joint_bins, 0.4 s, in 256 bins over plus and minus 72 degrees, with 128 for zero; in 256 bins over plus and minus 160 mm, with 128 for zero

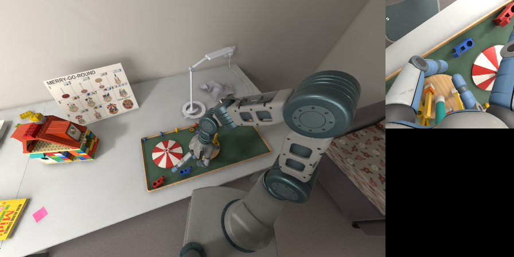R joints 38 -96 11 131 -14 35 26, 292 192 872, -14 15 -98, 76 65 -1, 18, tips 0 -18 157, 124 0 138, 0 19 157, -124 0 138. Torso joints 564. Base. Head 8 55. Camera 12 173 1526, 57 8 -82, 14 -99 0

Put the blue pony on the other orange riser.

127 119 142 128 132 108 150 29 128 128 128 128 128 128 128 128 128 128 128 128 128 128 128 128 128 128
